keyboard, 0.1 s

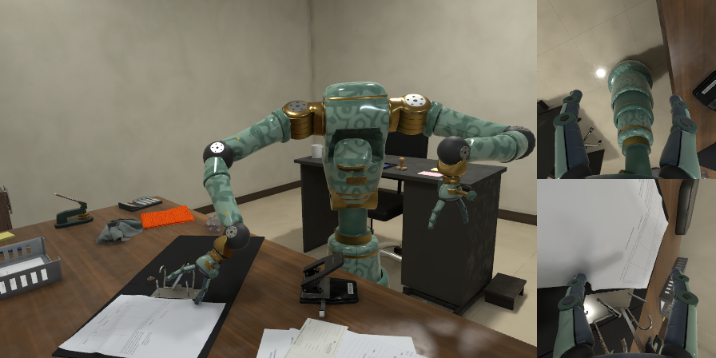R -222 441 792, -73 62 -29, -58 -79 -22, 83, tips 0 -47 98, 0 49 97. L 412 327 841, 0 100 0, -96 0 -27, 83, tips 0 50 96, 0 -49 97. Camera 1241, -1 23 97, 100 6 0

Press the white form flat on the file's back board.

R> r9 s2 L> s1
